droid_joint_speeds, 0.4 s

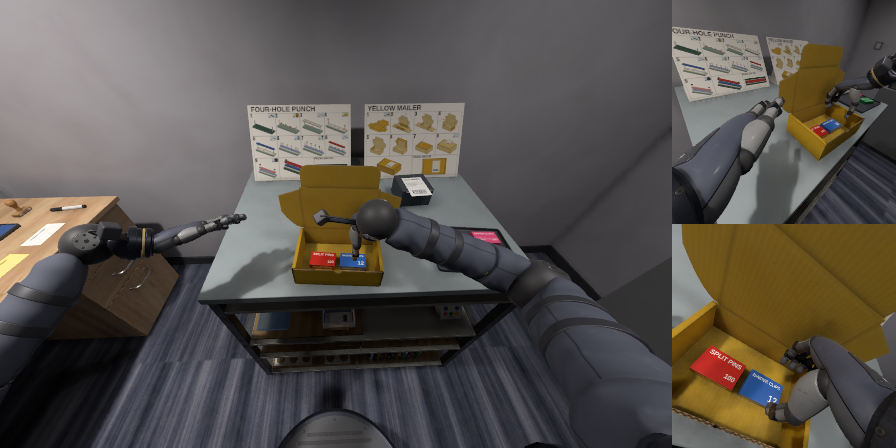R joints 59 29 -65 114 32 -96 75, 529 -68 946, 1 7 -100, 99 -11 0, 60, tips 15 9 124, 21 84 126, 4 85 125, -13 85 122, -27 86 109. L joints 10 58 -3 109 106 -62 4, 467 244 996, -17 -70 -70, -92 37 -15, 29, tips 56 -104 74, 27 -143 97, 4 -154 102, -17 -145 97, -40 -123 85. Torso joints 695. Base. Head -2 44. Camera 132 -2 1411, 72 -2 -69, -3 -100 0

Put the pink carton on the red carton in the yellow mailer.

[-0.14, 0.70, 0.36, 0.32, 0.41, 0.40, -0.14, 0.37, 0.000, 0.000, 0.000, 0.000, 0.000, 0.000, 0.000, 0.000, 0.000, 0.000, 0.000, 0.000, 0.000, 0.000, 0.000, 0.00, 0.00, 0.01, 0.00, 0.00, 0.00, 0.00, 0.70, 0.000, 0.000, 0.000, 0.000, 0.000, 0.000, 0.000, 0.000, 0.000, 0.000, 0.000, 0.000, 0.000, 0.000, 0.000, -0.002, 0.000, 0.000, 0.000, 0.00, 0.00]
